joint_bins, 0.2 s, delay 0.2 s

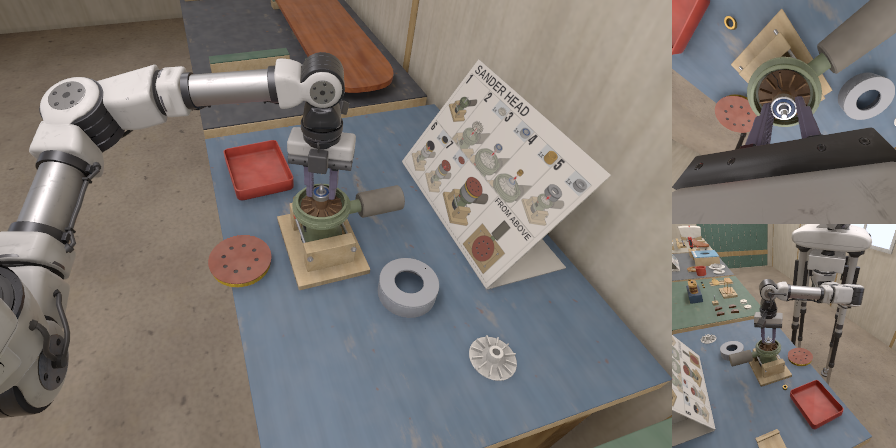R joints -30 106 83 94 74 96 -80, 737 -165 962, 0 1 -100, 26 -97 -1, 32. Torso joints 558. Base. Camera 184 -419 1512, 64 26 -73, 40 -92 3

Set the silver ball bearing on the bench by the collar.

132 134 124 128 122 132 122 3 128 128 128 128
